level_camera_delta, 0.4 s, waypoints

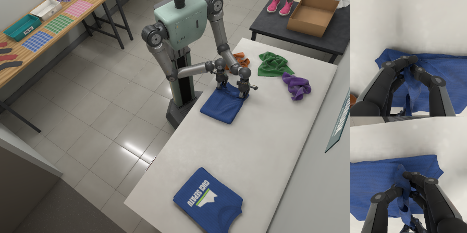R 163 1400 1124, 6 100 -3, 57 -1 82, 2, tips 0 -13 144, 23 -3 144, 0 7 148, -23 -4 143. L 310 1403 1022, 5 100 -3, -56 0 -83, 1, tips 0 10 143, 23 9 141, 0 -9 148, -23 2 144. Base. Camera 2266, -12 84 53, 99 14 0

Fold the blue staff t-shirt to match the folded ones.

R511519515498500497498t500524487i500495496m500483492r500494496 L510518514497500496499t500481490i500501500m500518492r500506497 B500500500
